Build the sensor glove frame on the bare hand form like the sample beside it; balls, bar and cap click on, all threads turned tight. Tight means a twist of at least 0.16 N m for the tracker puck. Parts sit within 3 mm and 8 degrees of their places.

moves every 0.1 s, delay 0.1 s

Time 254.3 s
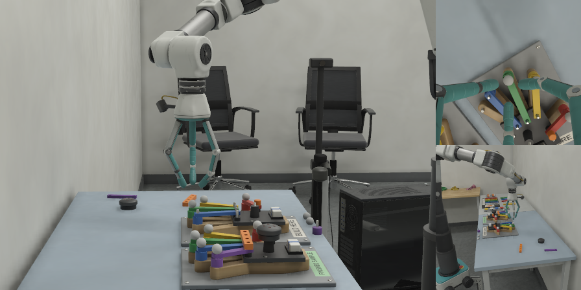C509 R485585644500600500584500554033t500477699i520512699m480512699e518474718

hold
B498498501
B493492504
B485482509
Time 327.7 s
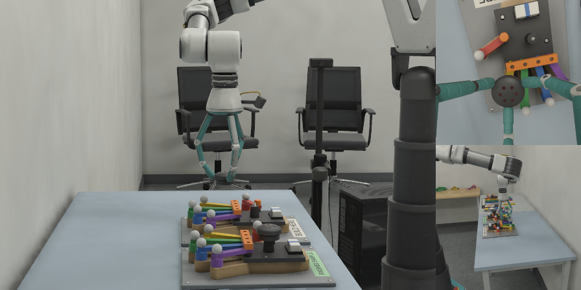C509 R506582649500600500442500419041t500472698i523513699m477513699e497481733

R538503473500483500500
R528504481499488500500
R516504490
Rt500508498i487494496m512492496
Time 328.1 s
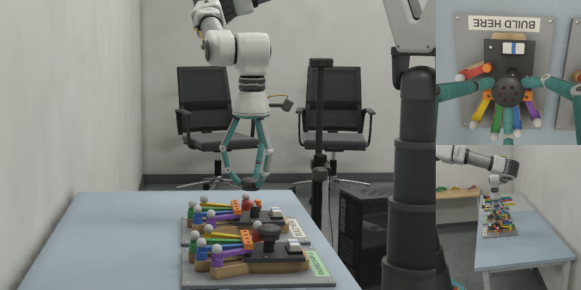C509 R520584639500600500461500408041t500472698i523513699m477513699e498484720

R503500499
hold
hold
R501504500
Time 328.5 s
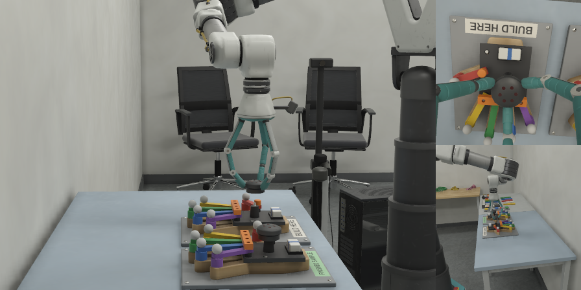C509 R521584638500600499462499407041t500472698i523514699m476513699e498484720

R501510500
R501515500
R501516500i489493497m513494497
R500513499
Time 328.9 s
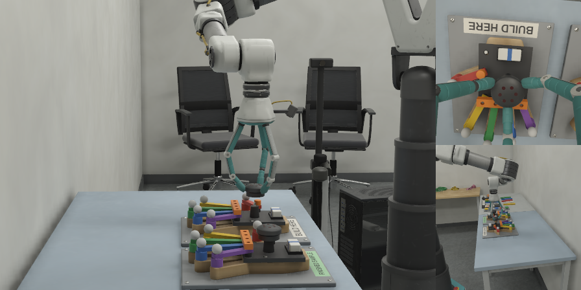C509 R521588638500600500462500407041t500472698i523514699m476513699e499486719

R501510500
hold
hold
hold
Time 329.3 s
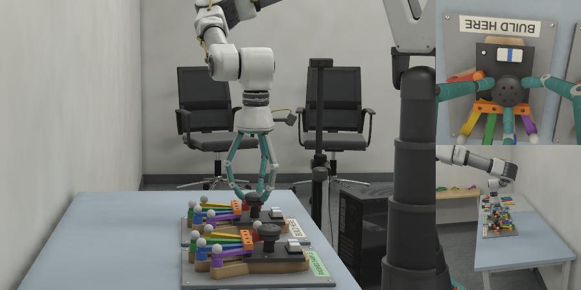C509 R521591638500600499462500407041t500472698i523513699m477513699e500488719

R501500500500508500500
R501500500501518500500
R501500500501535500500
R502500500501550500500
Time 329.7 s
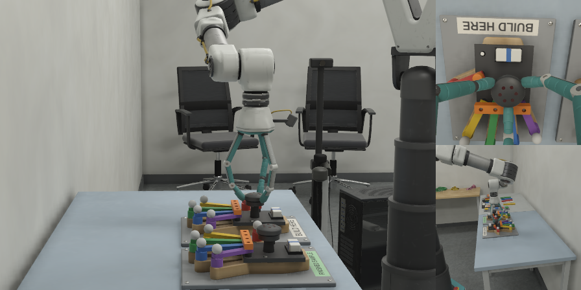C509 R521591638500600500451500413041t500472698i524513699m477514699e500488719

R502500500500561500500
R502500500500566500500i487495496m511492496
R502500500500567500500
R502500500500568500500
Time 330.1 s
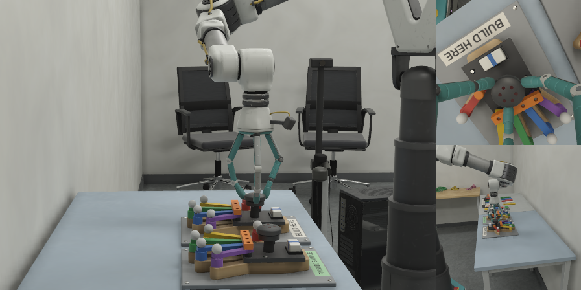C509 R521592638500600500407500463041t500472698i523513699m477513699e501491720

R502500500500568500500
R502500500500568501500
R502500500500567501500
R502499500500567500500
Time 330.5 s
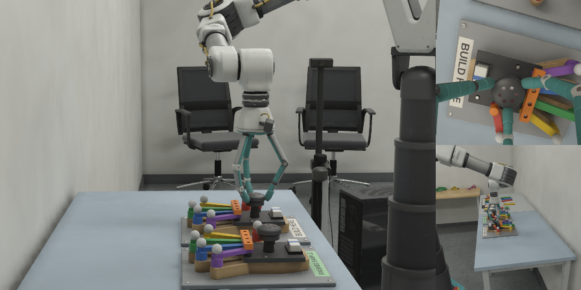C509 R521592638500600500408500539041t500473698i523514698m476513699e502495721

R502500500500567500500
R501499500500568500500
R502500500500568500500
R502499500500567500500
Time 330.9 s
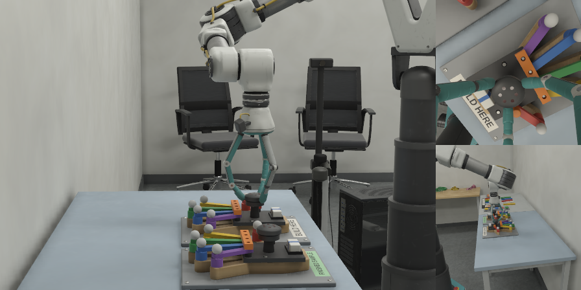C509 R521592638500600500462500593041t500473698i523514698m476513699e504498723

R502499500500567500500
R501499499500567500500
R501499499500568501500
R502499499500568501500
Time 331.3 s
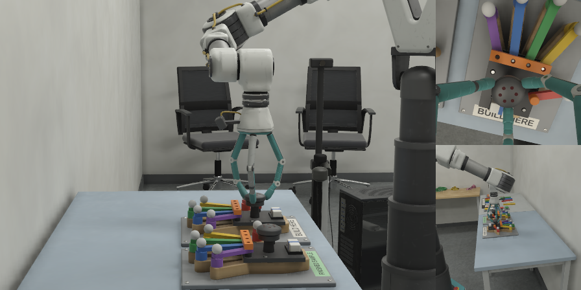C509 R521592638500600500538500593041t500473698i523514698m476513699e506502724

R502499500500568501500
R501499500500567500500
R501499500500567500500e506510504
R501499500500567500500
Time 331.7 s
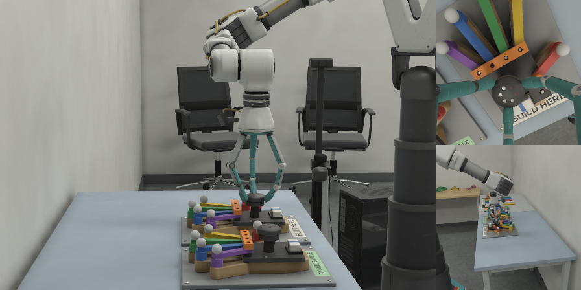C509 R521592638500600500588500548041t500473698i523513698m477513699e508505725

R501499499500568500500
R501499500500568500500
R501499500500568500500
R501499500500564501500
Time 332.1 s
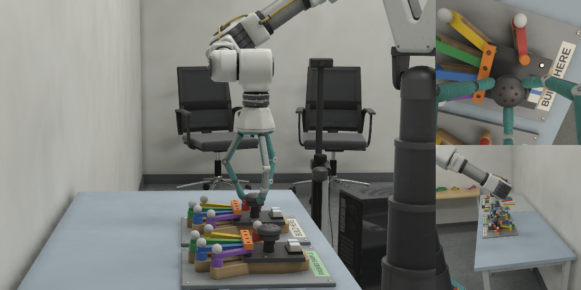C509 R521592638501600500593499463041t500473698i523513698m477513699e511510726

R501499500500546501500
hold
hold
R501499500500502500500
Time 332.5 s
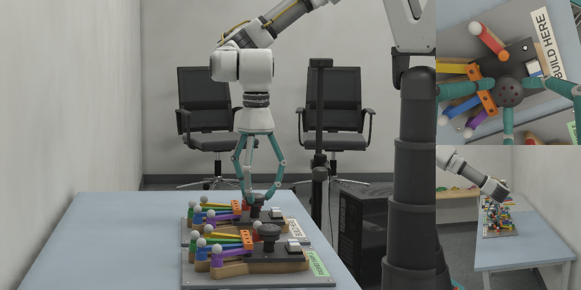C509 R521592638500600500564500423041t500473698i523513698m477513699e513513727

hold
hold
R501499500500499500500t500504500i494497499m506496499
R501499500500494500500t500499500i500500501m500500501
R501499501500476500500i501500500m499500500
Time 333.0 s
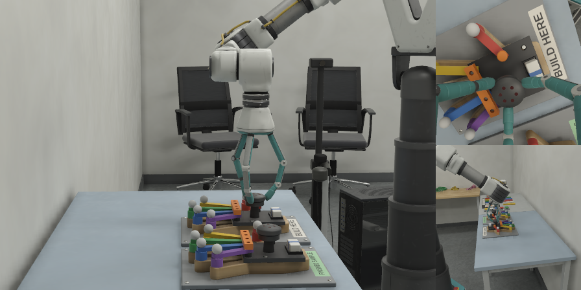C509 R521592638500600500564500423042t500472698i524513698m476513699e513513727

R502499501500456500500t500499500i501501500m499501500
R502499500500441500500t500498500i502501499m499502499
R501499500500434500500t500497500m499502500
R501499500500433500500m499501500
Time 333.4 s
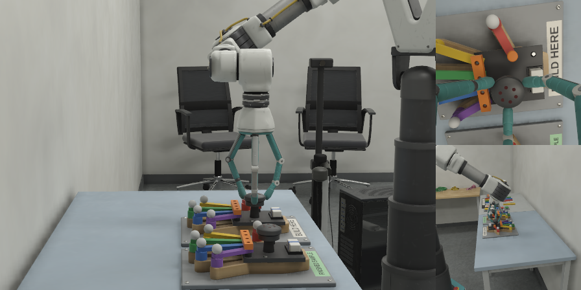C509 R521592638500600500589500454046t500470699i525515699m474514699e511510726

R501498500500432500500i502501500m497501500
R502498500500432500500t500499501i502501501m498501500
R501498500500432500500t500498501i502501501m498501500
R501499500500432500500i502501501
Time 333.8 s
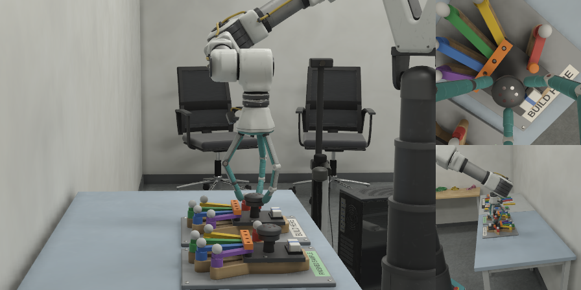C509 R521592638500600500592500539052t500468699i528516699m472516699e507505725

R501499501500432500500
R501499500500432500500
R501499500500432500500
R502499500500432500500
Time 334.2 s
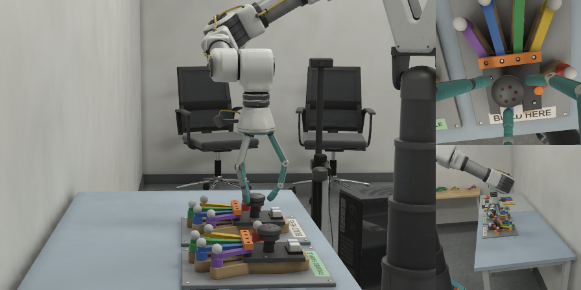C509 R521592638500600500546500589054t500466699i529517699m471516699e506501724

R502499500500432500500
R501499501500432500500
R501498500500432500500
R501498500500432500500
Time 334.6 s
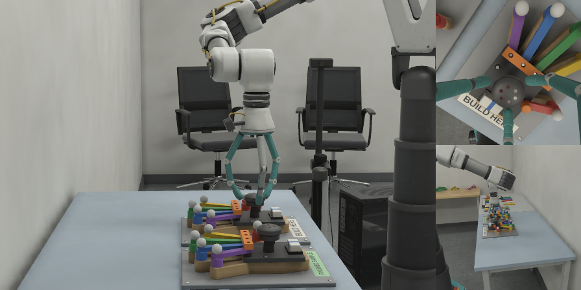C509 R521592638500600500470500595054t500466699i529517699m471516699e504498722

R501498500500432500500
R502499500500432499500
R502499500500432499500
R501499500500432500500
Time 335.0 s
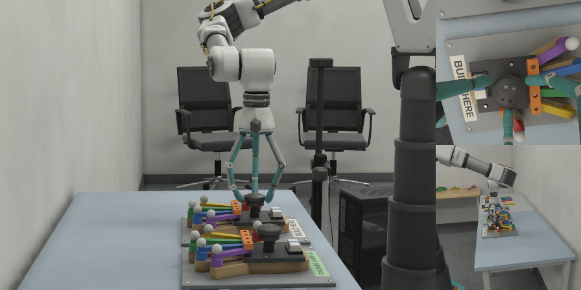C509 R521592638500600500411500546054t500466699i529517699m471516699e502494721

R501499500500432500500
R501499500500432500500
R501499500500435500500t500503500i498499500m502499501
R502498500500446500500t500505500i496497500m503498501
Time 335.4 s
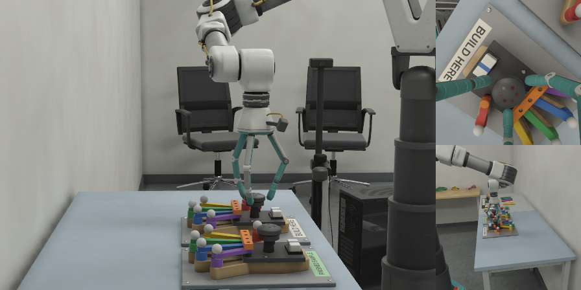C509 R521592638500600500405500470054t500466699i529517699m471516699e501491720

R502498501500461500500t500505500m504498500
R502499501500478500500t500504500i496498500m504498500
R501499500500491500500i496498499m505498499
R501500500500505500500t500507499i491495498m510495498
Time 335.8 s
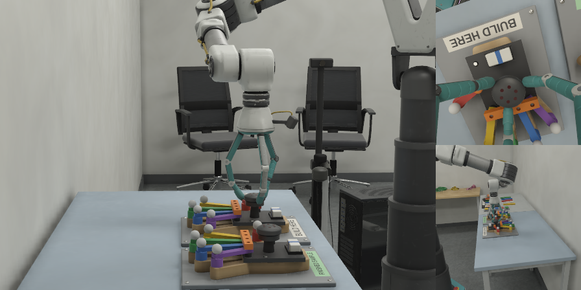C509 R521592638500600500433500425044t500472699i525515699m475514700e500489719

R501500500500517500500t500511497i487491496m515492496
R501500500500535500500i487492496
R502500500500551500500m513492496
R502500500500562500500i486493496
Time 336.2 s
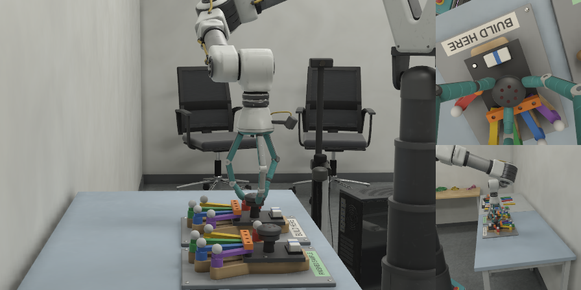C509 R521592638500600500418500443041t500473699i524513699m477514699e501490720

R502500500500566500500
R501500500500567500500
R501500500500567500500
R501500500500568500500
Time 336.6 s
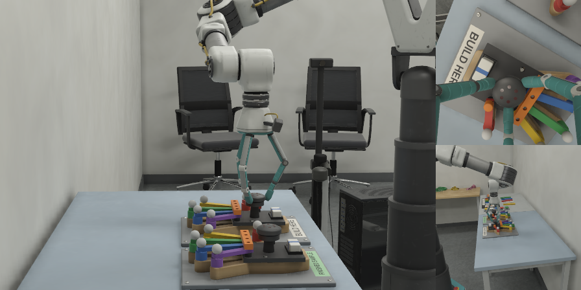C509 R521592638500600500401500515041t500473699i524513699m477514699e502494721

R501500500500568500500
R501500500501568500500
R501500500501567501500
R501500500501568501500
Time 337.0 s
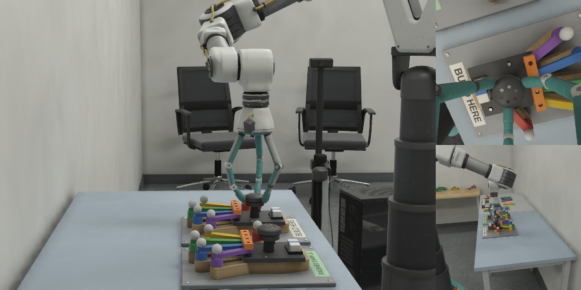C509 R521592638500600500433501574041t500473699i524513699m477513699e503496722

R501500500500568501500
R501500500500568500500
R501499501500567500500e504509505
R501500501500567500500
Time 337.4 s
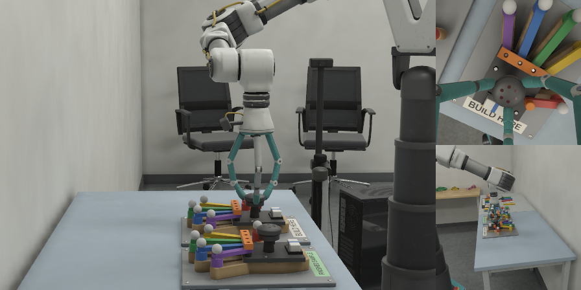C509 R521592638500600500514500599041t500473699i524513699m477513699e505501724

R501499501500568501500
R501499500500568501500
R501500500500568500500
R501500500500568500500
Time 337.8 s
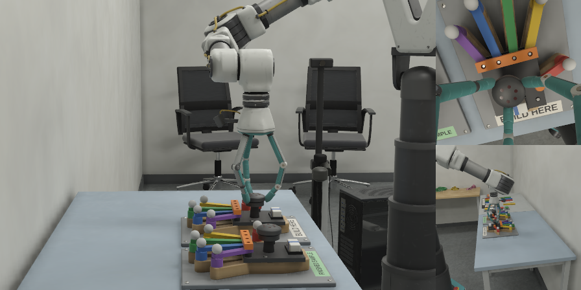C509 R521592638500600500580500560041t500473699i524513699m477514699e507504725

R501499500500568500500
R502499500500567500500i487494497m512491496
R502499500500567500500
R502499500500567500500
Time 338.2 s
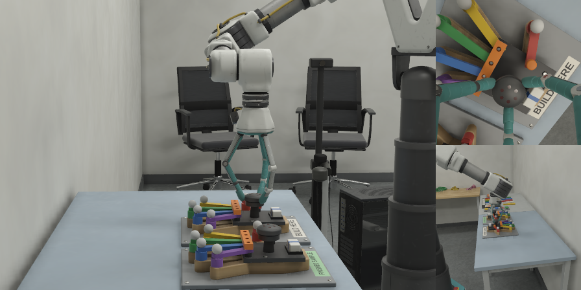C509 R521592638500600500600500496041t500473699i524513699m477513699e509508726

R502499500500568500500
R501499500500568500500
R502499500501564500500
R502499500501546500500
